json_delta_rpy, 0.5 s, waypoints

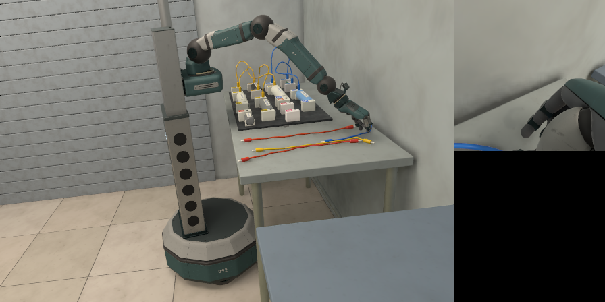R 627 -482 836, 40 14 -91, 31 -95 -1, 9, tips 15 29 124, 16 63 125, 6 44 75. Base. Camera -179 -1699 1371, 17 91 -39, 97 -22 -10

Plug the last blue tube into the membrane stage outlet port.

{"arm": {"position": {"x": -3.3, "y": 5.7, "z": -22.4}, "rotation": {"roll": 0.1, "pitch": 0.0, "yaw": 0.0}, "thumb": {"thumb_x": -0.1, "thumb_y": -0.1, "thumb_z": 0.0}, "index": {"index_x": -0.3, "index_y": 0.6, "index_z": 0.1}, "middle": {"middle_x": -0.1, "middle_y": -0.1, "middle_z": 0.0}}}
